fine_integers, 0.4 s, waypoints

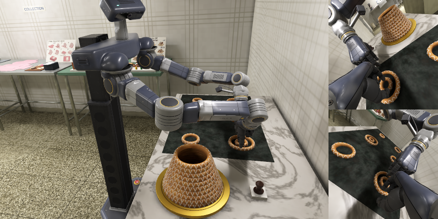R 588 -183 65, -1 0 -100, -6 100 0, 12, tips 15 28 124, 15 67 125, 6 43 74, -10 41 66, -21 39 59. L 583 -76 66, 0 0 -100, -6 100 0, 12, tips 15 -28 124, 15 -67 125, 7 -44 74, -10 -40 66, -21 -39 60. Base. Camera 461 -1017 617, -21 88 -43, 98 21 -5
58819,-18308,6533,908,-31335,-40,1233,1522,2780,12400,1497,6679,12536,623,4348,7426,-953,4051,6556,-2090,3948,5920,58264,-7583,6608,925,-31382,76,1236,1482,-2784,12391,1512,-6681,12525,656,-4360,7405,-990,-4003,6582,-2107,-3872,5979,0,0,0

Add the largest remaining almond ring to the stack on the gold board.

60998,-15113,3830,1011,-31404,-38,1251,1538,2819,12403,1525,6646,12509,604,4375,7318,-956,4034,6473,-2093,3915,5947,60303,-4447,3802,1129,-31416,-4,1139,1494,-2864,12398,1464,-6687,12508,574,-4344,7382,-991,-4013,6551,-2081,-3860,5983,0,15,2
